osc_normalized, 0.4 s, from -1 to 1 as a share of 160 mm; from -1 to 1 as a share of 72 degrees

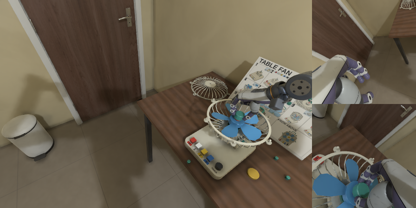R 585 -236 196, 0 0 -100, 67 74 0, 25, tips 15 25 124, 24 65 125, 6 66 124, -10 43 56, -22 41 51. L 279 450 426, 0 -1 -100, -100 0 0, 26, tips 15 -26 124, 24 -67 126, 6 -67 125, -10 -40 66, -22 -39 59. Base. Head 10 44. Camera 130 15 638, 71 13 -69, 17 -98 0

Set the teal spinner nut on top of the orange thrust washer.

[0.003, 0.000, -0.001, 0.004, 0.003, -0.500, 0.79, 0.000, 0.000, 0.000, 0.000, 0.000, 0.000, 0.000, 0.000, 0.000, 0.000, 0.000, 0.000, 0.000, 0.000, 0.000, 0.000, 0.000, 0.000, 0.000, 0.000, 0.000, 0.44, 0.000, 0.000, 0.000, 0.000, 0.000, 0.000, 0.000, 0.000, 0.000, 0.000, 0.000, 0.000, 0.000, 0.000, 0.000, 0.000, 0.000, 0.000, 0.000, 0.000]
